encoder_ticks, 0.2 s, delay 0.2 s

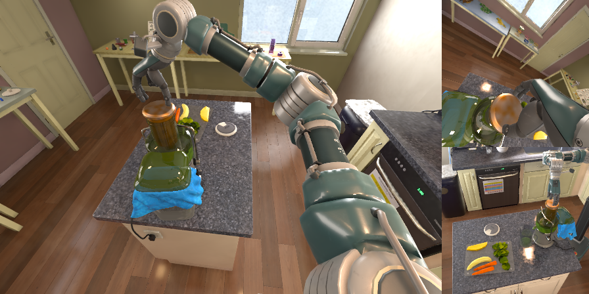R joints 92 38 -67 82 86 -78 4, 634 -96 450, -1 -1 -100, 76 65 -2, 68, tips 15 5 124, 24 87 125, 6 89 125, -10 40 66, -22 39 59. Torso joints 914. Base. Head -28 45. Camera 127 -43 723, 62 -33 -71, -47 -88 0
3097,2479,1282,2984,3025,1161,2093,68,15,5,124,24,87,125,6,89,125,-10,40,66,-22,39,59,914,0,0,2048,1726,2559

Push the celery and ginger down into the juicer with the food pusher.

3096,2480,1282,2983,3022,1164,2089,54,15,12,124,24,79,125,6,81,125,-10,40,66,-21,39,59,914,0,0,2048,1726,2559
